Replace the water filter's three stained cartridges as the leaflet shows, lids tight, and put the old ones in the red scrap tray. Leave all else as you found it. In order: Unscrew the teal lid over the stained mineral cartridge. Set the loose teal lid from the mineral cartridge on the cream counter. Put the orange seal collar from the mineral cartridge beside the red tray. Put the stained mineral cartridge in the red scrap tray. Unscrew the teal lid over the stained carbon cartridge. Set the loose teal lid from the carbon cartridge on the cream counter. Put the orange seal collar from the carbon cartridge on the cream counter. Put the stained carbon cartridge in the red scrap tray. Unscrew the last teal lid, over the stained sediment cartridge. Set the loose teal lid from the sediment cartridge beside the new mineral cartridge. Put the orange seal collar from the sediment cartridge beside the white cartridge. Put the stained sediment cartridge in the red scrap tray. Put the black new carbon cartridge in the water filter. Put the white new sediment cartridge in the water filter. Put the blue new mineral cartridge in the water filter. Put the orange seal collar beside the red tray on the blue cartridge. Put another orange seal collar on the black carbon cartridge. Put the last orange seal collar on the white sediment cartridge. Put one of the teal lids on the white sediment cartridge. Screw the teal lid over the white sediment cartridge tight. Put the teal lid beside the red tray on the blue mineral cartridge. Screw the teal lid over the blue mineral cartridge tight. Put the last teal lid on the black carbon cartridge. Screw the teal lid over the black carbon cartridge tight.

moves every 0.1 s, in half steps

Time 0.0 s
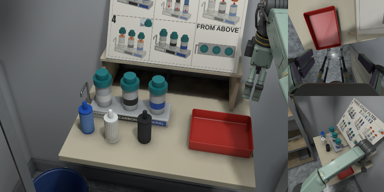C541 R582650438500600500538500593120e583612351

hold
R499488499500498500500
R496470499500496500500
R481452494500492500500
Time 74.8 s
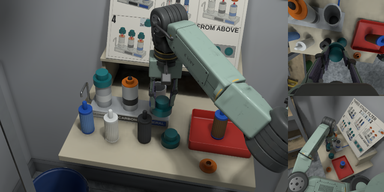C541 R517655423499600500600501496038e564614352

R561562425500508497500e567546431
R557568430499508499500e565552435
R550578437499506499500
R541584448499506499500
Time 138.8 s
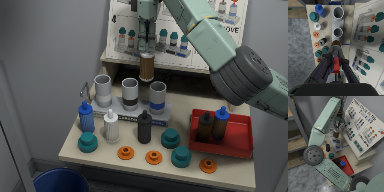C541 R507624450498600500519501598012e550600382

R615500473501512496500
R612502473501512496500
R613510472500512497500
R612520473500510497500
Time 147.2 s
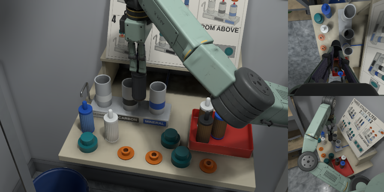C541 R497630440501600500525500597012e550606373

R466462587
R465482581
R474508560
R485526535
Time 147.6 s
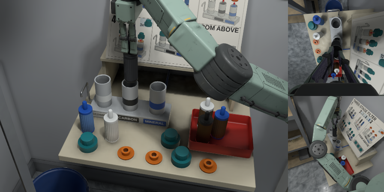C541 R491628454501600500525500597012e543604390

R494522513
hold
hold
hold
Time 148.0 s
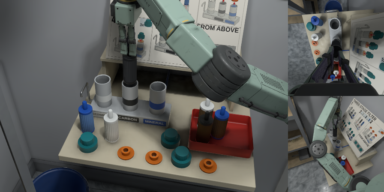C541 R491630455500600500525500597012e542605391

hold
R500504500
R500506500
R499508501
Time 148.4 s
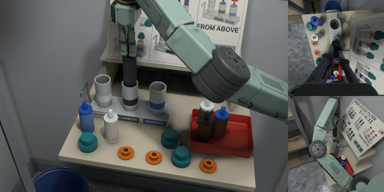C541 R491631455500600500525500597012e542605390

R499508501
R500510500
R501510499
R500508500
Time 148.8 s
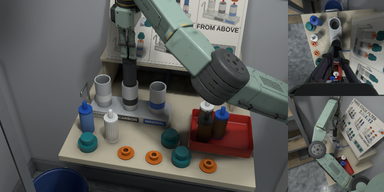C541 R491633455500600500525500597012e542606389

R500508500
R500510500
R500510500
R500508500
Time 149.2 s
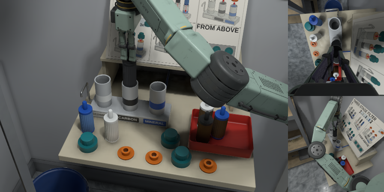C541 R491635456500600500525500597012e541607389

hold
hold
hold
R500512500
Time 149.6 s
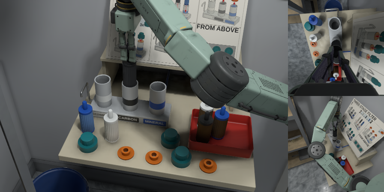C541 R491635456500600500525500597012e541607388

R500526500
R500538500
R500542500
R500554500
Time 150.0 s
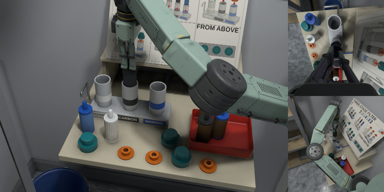C541 R491644456500600500525500597012e540611386

R499564499
R500560500
R500544500
R500530500e501508490
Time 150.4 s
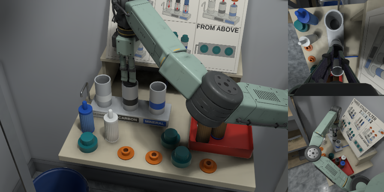C541 R491654456500600500525500597012e539616383

R500520500
R500510500
R500506500500500500517
hold
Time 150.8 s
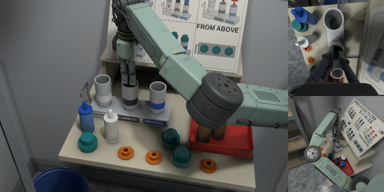C541 R491657456500600500525500597014e539616382

hold
hold
hold
R500500500
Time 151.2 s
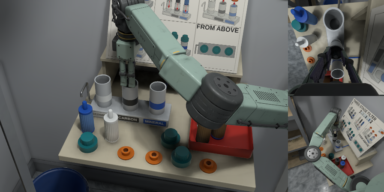C541 R491658455500600500525500597029e539617382

hold
hold
R500484500
R500466500500498500500
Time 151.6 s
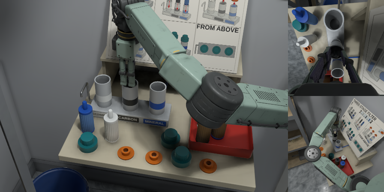C541 R491655455500600500525500597029e539616382

R498448496500496500500
R495446485500494500500
R482464463500490500500
R472488441500488500500
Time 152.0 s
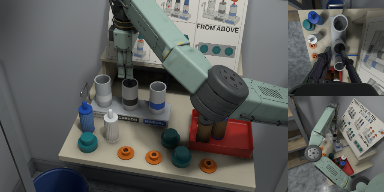C541 R488647450500600500520500598029e541612383

R466512427500486500500
R464526420500486500500
R464536423500488500500
R467536428500488500500
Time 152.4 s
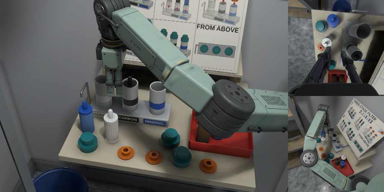C541 R482651436500600500511500599029e543616375

R472532441499488501500
R482522460499492501500
R492512479
R498504493500498500500
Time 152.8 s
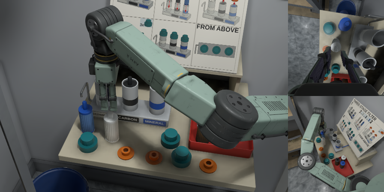C541 R478656426500600500505500600029e544619370

R500500500
hold
hold
R500502500
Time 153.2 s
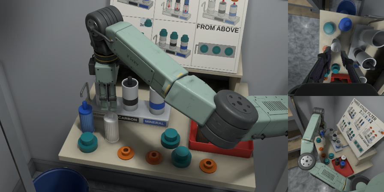C541 R478656427500600500505500600029e544619370

R500508500
R500526500
R500542500e501512490
R500542500
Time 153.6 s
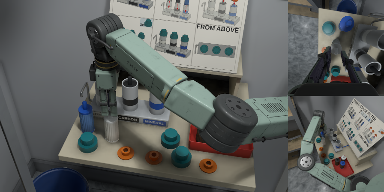C541 R478661427500600500505500600029e544620369

R501528501
R501516501
R500510500
hold
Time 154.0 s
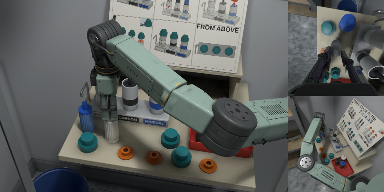C541 R478666427500600500505500600029e544622368

R500502500
R500500500500500500480
hold
hold
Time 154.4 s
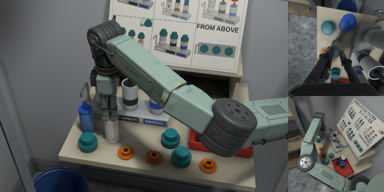C541 R478666427500600500505500600019e544622368

hold
hold
hold
hold
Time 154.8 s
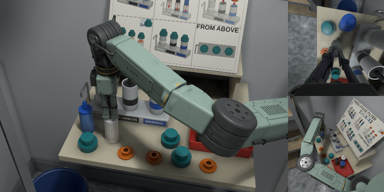C541 R478666427500600500505500600013e544622368

hold
R500492500
R500484500
R500474500
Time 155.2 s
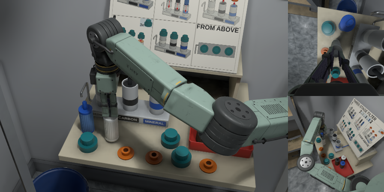C541 R478664427500600500505500600013e544622368

R500466500
R501450501
R500436503500498500500
R497416513
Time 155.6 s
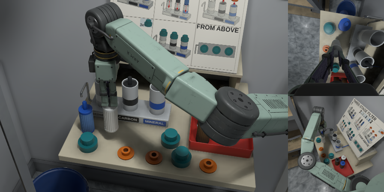C541 R478652427500600500504500600012e545617371

R492406525500498500500
R487406545499498501500
R484416560499496501500
R479430578
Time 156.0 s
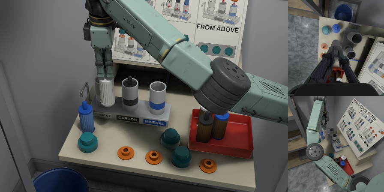C541 R475633437500600500502500600013e542609385

R477444589500496500500
R476466594
R476482591499498501500
R480506568499498501500
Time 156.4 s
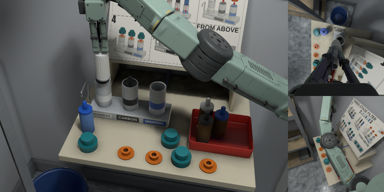C541 R470626456501600500500500600013e537606410

R488526538500498503500
R494524513
hold
hold
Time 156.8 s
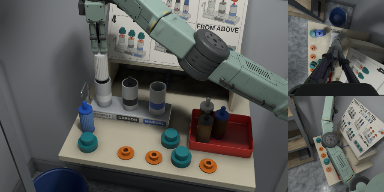C541 R469630459500600500500500600013e536608413

hold
hold
R500502500
R500504500
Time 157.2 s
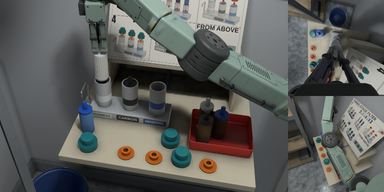C541 R469630459500600500500500600013e536608413

R499506501
R497508500
R500510500
R500510500
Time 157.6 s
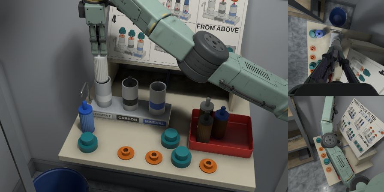C541 R469632459500600500499500600013e536609412

R500508500
R500508500
R500510500
R500510500
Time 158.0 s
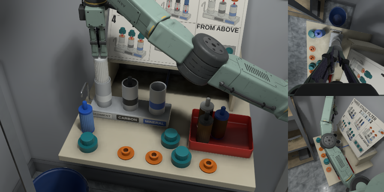C541 R469634459500600500500500600013e535609411

R500508500
hold
hold
R500500500
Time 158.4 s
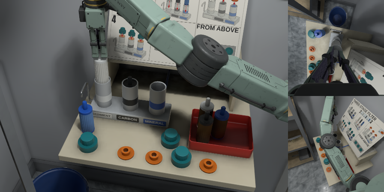C541 R469635459500600500500500600013e535610410

hold
R500502500
R500514500
R500526500
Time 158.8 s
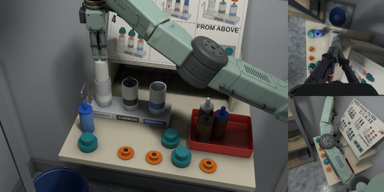C541 R469637459500600500499500600013e535610409

R500536500
R500542500
R501554499
R501564499e494520471
